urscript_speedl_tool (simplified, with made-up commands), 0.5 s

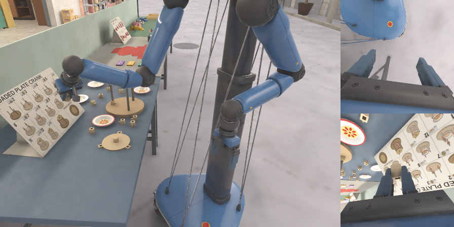R -453 448 918, -45 77 45, -71 -1 -70, 22. L 220 619 713, 0 100 0, 52 0 -85, 94. Base. Camera 681, 1 50 87, 100 -1 0

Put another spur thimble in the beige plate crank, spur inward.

right: speedl(in_tool([-0.054, -0.273, 0.004, 0.00, -0.19, 0.27]), a=5)
right: rq_move(213)
left: speedl(in_tool([0.000, 0.000, 0.000, 0.00, 0.00, 0.00]), a=5)
left: rq_move(0)
set_base([0.000, 0.000, 0.000])
